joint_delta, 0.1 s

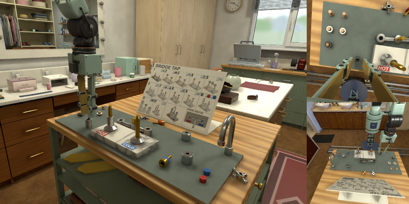R joints -3 46 106 0 29 4, 787 38 952, 0 0 -100, -1 -100 0, 40. Torso joints 233. Camera 323 -681 1257, 75 59 -30, 63 -78 4

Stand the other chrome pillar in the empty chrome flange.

R501502504507491492500
